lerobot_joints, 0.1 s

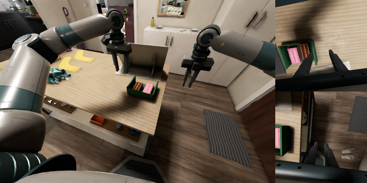R joints 96 37 -83 102 -84 102 -104, 599 -198 125, -1 -4 -100, -18 -98 4, 24. L joints 99 38 -81 98 99 -103 -130, 614 209 167, 0 0 -100, 19 98 0, 59. Torso joints 530. Base. Camera 135 15 496, 68 13 -72, 19 -98 0
{"right_j1.pos": 95.9, "right_j2.pos": 37.4, "right_j3.pos": -82.7, "right_j4.pos": 101.6, "right_j5.pos": -83.8, "right_j6.pos": 102.0, "right_j7.pos": -104.4, "right_grip.pos": 19, "left_j1.pos": 99.1, "left_j2.pos": 38.2, "left_j3.pos": -81.3, "left_j4.pos": 97.5, "left_j5.pos": 98.9, "left_j6.pos": -103.0, "left_j7.pos": -130.0, "left_grip.pos": 46, "t1.pos": 530.0, "forward.pos": 0.0, "left.pos": 0.0, "turn_left.pos": 0.0}

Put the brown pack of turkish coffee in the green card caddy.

{"done": true}
